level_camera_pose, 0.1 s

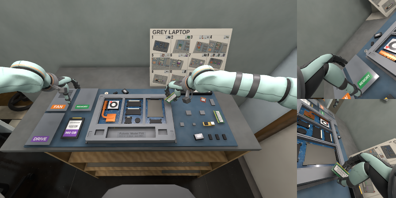R 110 453 390, -2 100 4, -66 -4 75, 27, tips 13 19 105, 20 58 106, 6 59 105. L -333 413 372, 0 100 0, -2 0 -100, 76, tips 13 5 105, 20 -84 105, 5 -84 105. Base. Head 0 43. Camera 527, 0 77 64, 100 0 0
R528613348498600504434496575027t500500500i500500500m500500500 L417603343500600500498500400076t500500500i500500500m500500500 B500500500 E500500

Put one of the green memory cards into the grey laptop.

R512612347497600506454493588012t501506499i500497499m500497499
